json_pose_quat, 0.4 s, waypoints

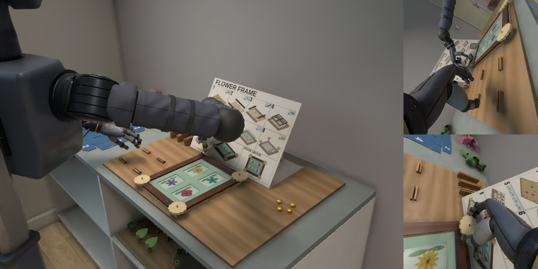R 588 -272 79, 0 0 -100, 87 50 0, 51, tips 15 12 124, 24 77 125, 6 80 125, -11 42 56, -22 42 51. L 500 2 76, 45 -36 -82, 4 92 -38, 48, tips 15 -15 124, 23 -78 125, 6 -79 125, -10 -40 66, -21 -39 60. Base. Camera -574 -769 748, 82 36 -44, 38 -93 -5
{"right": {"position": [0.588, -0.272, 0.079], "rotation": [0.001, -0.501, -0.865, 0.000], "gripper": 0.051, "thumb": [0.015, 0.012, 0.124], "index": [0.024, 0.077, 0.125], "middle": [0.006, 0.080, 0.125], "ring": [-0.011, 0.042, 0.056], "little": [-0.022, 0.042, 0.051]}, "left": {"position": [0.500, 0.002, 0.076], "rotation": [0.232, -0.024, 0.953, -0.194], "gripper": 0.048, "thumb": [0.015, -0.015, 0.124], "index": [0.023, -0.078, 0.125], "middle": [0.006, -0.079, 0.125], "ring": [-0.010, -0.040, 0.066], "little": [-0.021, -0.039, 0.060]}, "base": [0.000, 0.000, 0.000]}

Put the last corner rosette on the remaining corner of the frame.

{"right": {"position": [0.583, -0.260, 0.060], "rotation": [0.001, -0.505, -0.863, 0.000], "gripper": 0.036, "thumb": [0.016, 0.024, 0.123], "index": [0.023, 0.070, 0.124], "middle": [0.006, 0.075, 0.124], "ring": [-0.011, 0.043, 0.056], "little": [-0.021, 0.041, 0.052]}, "left": {"position": [0.499, 0.002, 0.076], "gripper": 0.049, "thumb": [0.016, -0.014, 0.124], "index": [0.024, -0.079, 0.125], "ring": [-0.010, -0.040, 0.065]}}
